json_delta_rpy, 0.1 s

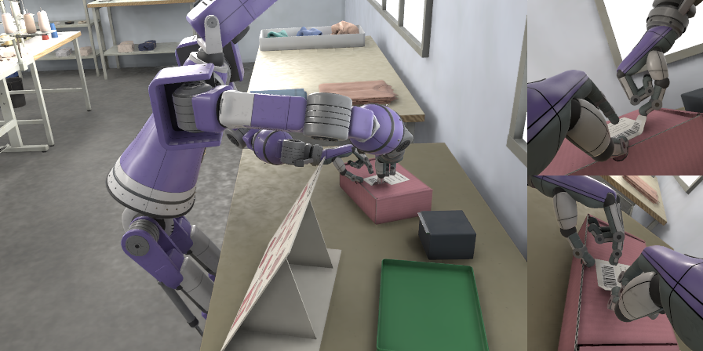R 533 -15 892, 1 3 -100, 12 99 3, 0, tips 22 60 108, 21 42 63, 6 40 64, -10 38 59. L 492 45 899, 67 -31 -67, -72 -10 -68, 10, tips 16 -30 123, 15 -66 126, 6 -44 74, -10 -40 66. Base. Camera 246 -1370 1579, -3 90 -43, 100 1 -5

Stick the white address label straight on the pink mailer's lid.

{"left": {"grip": 0.43}}
